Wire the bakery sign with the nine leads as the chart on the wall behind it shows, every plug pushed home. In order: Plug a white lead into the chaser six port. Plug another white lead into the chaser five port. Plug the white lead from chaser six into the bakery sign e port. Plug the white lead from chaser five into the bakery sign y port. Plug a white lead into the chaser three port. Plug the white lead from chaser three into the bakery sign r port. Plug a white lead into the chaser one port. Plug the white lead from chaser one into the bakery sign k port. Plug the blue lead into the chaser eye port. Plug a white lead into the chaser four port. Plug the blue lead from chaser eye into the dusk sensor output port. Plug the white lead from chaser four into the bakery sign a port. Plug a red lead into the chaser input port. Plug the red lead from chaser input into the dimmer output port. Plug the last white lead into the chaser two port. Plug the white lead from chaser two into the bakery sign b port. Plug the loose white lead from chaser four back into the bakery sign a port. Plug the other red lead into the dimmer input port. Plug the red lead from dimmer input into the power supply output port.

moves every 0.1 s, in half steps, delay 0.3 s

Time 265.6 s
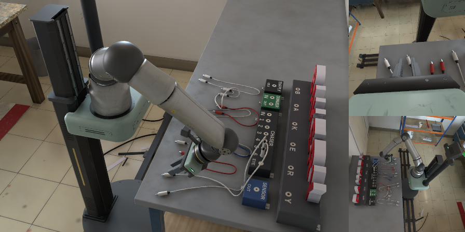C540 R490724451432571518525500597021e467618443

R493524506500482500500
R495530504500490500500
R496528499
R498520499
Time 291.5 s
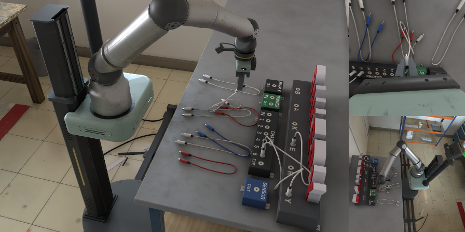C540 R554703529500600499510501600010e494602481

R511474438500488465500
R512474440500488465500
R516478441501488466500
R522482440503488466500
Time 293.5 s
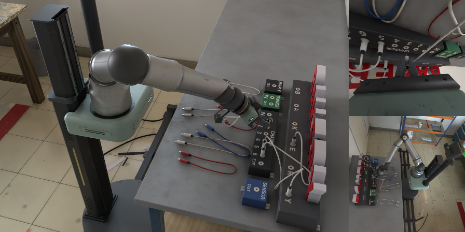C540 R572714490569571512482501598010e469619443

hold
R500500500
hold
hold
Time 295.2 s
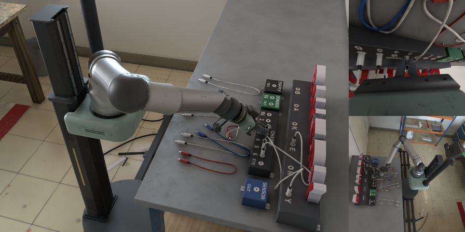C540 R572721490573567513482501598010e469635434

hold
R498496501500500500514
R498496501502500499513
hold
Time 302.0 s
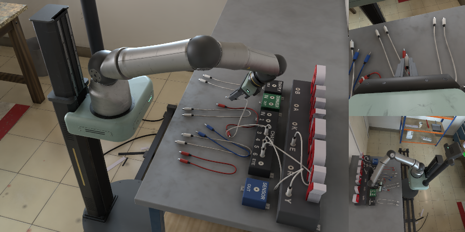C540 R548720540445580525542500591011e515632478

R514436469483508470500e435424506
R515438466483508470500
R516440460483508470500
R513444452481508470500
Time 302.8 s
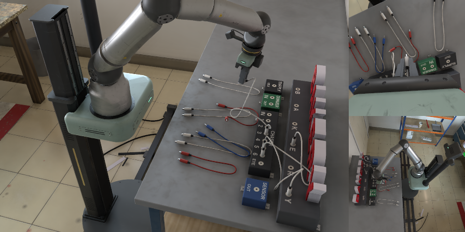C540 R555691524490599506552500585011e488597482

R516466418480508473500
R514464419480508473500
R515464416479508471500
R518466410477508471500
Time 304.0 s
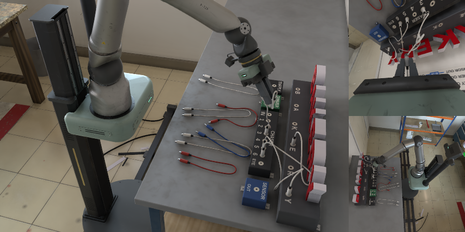C540 R568673467545580460566500575011e463581492

R524570439491502492500
R518588460496502495500
R511598480
R505602494
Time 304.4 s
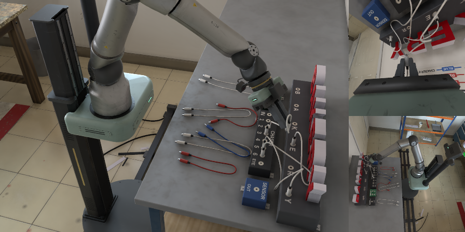C540 R576680447551572452568501573011e471587484

R506594507
R512578513
R520546519
R524518524
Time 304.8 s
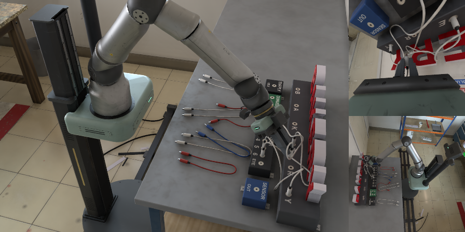C540 R578700441552570451569500573011e482597475

R516506520
R509504510
R503500503
hold
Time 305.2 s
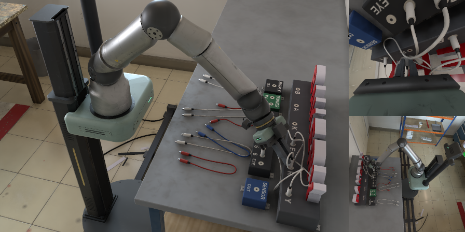C540 R582711445552570450569500573011e490605471

hold
R500500500
hold
R500506500497500497500
R500510500
R500514500497500497500
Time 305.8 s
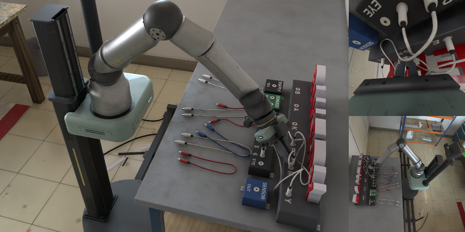C540 R583712447552570450569500573011e491605472

R500514500499500498500
R500518500
R500520500
R500520500
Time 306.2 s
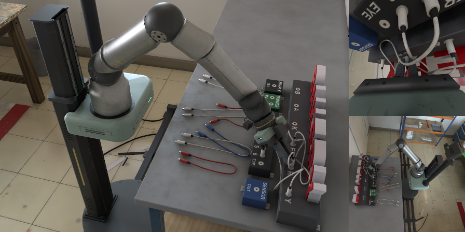C540 R583713447553568449569500573011e491607470

R500522500
hold
hold
R500512500
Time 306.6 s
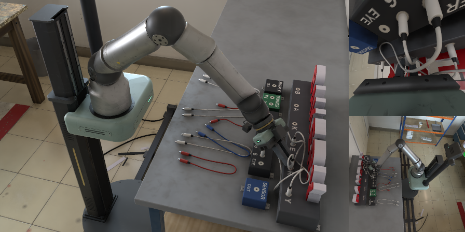C540 R583715447554566449569500573011e492608469

R500504500
hold
R500502500
hold
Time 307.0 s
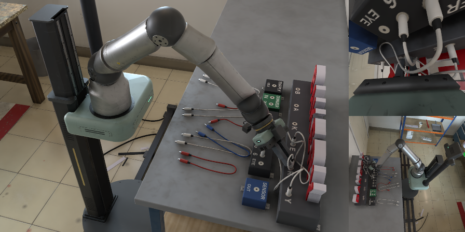C540 R583715447554566448569500573011e492608469

hold
R500494500
R500486500
R497482503501500502500
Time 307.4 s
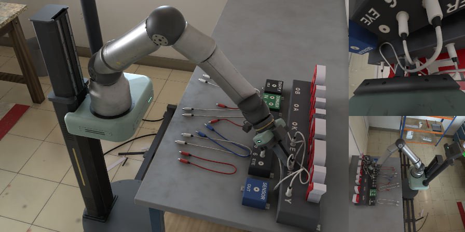C540 R583715447554567449569500573011e492608470

R490480507
R482488509
R480496510
R486498508
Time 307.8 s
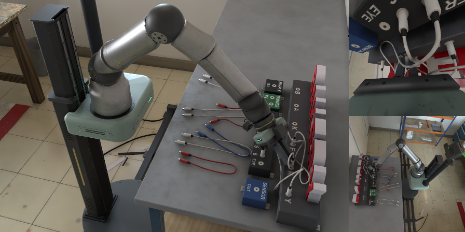C540 R583713447553568450569500573011e491606471

R491500505
hold
hold
hold
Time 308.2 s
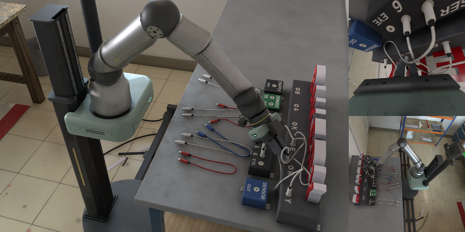C540 R580711449553568449569500573011e489604472

R509504495
R518506491
R520506490
R515504494
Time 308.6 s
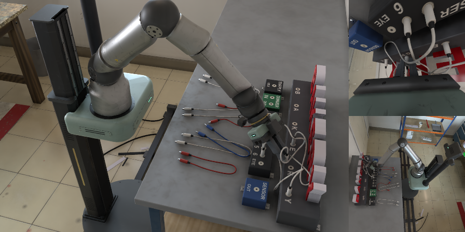C540 R579711449553568449569500573011e489603472

R511500495
R505500496
hold
hold
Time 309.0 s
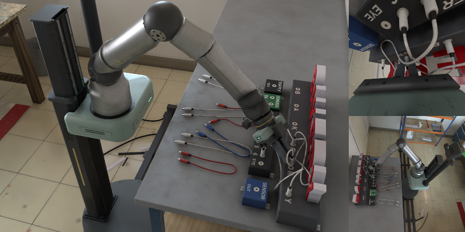C540 R583713447553568449569500573011e491606471

R502502499502500499500
R502504499501500498500
R500508500
R498514501
R500518500
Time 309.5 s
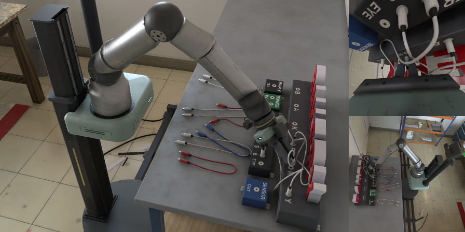C540 R583713447553568450569500573011e491606471

R500520500
R500520500
R500522500
hold
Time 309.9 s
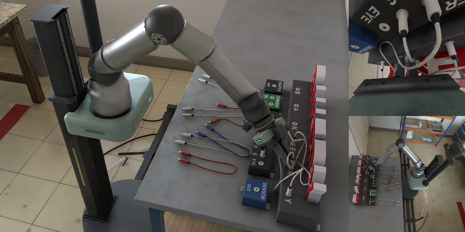C540 R583714447554567450569499573011e492608469

hold
R500506500
R500500500
R500498500
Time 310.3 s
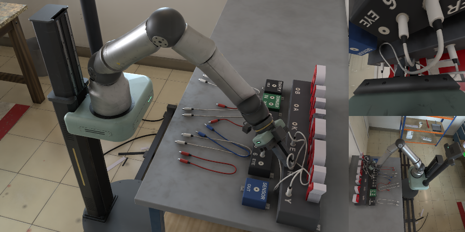C540 R583716447555566449569499573011e492609469

hold
hold
R501498502500500500514
R501498502500500500512
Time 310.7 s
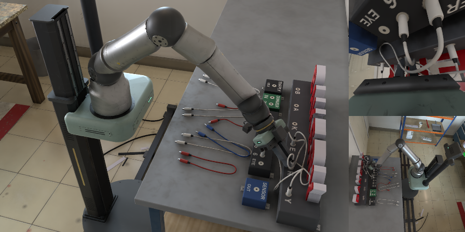C540 R583716447554568450569499573011e492608469

hold
hold
R495490504
R488474510
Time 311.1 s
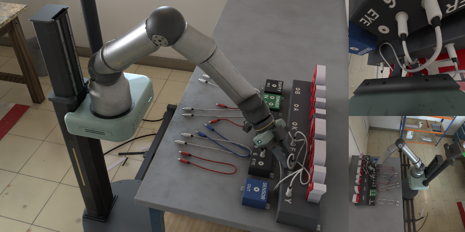C540 R583716447554568450569499573023e492608469

R478454519503500503500
R468438532509498510500
R459434547513498515500
R454442563518498520500
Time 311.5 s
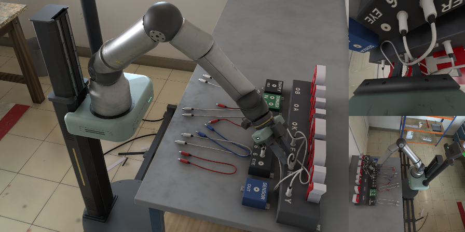C540 R582713448554568450569499573023e490606470

R458464579522496525507e456460529
R463488590524496526500e474484505
R467506595525496528500e490498493
R466508599525496528500e499504488
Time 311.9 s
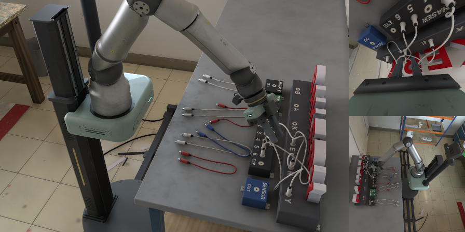C540 R572699460546579459568499574023e480592481

R466508599525496528500e506510484
R466508599525496528500e512514484
R466508597525496528500e518518484
R466506599525496530500e525522485
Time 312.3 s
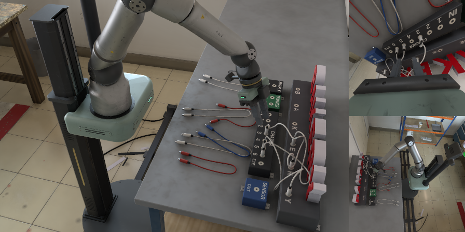C540 R565699481529593476565499576030e476590481

R466506599523496531500e529526485
R466506597523496529500e533528486
R466504597523496529500e537530489
R466502597523496529500e541534492
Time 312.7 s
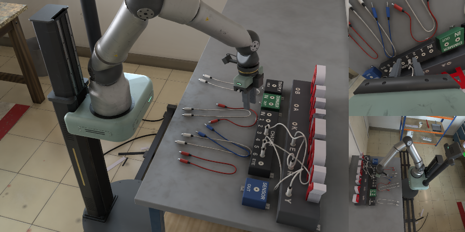C540 R558700500512599491564499577030e480593478

R464504600523496531500
R466506597523498529500
R466512599523496529500
R464518600520496527500e557552504
